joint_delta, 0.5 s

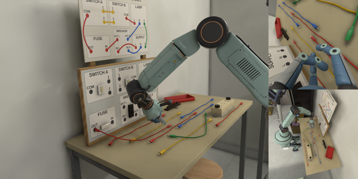R joints -22 23 98 131 -75 139, 465 9 59, 3 -71 -70, 2 70 -71, 26, tips 0 29 102, 15 8 147, -15 9 147. Torso joints 92. Base. Camera -84 804 425, 65 -73 -21, -75 -66 -6

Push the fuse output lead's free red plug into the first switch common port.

R510525484519494499500t500500500i500500500m500500500 B500500500
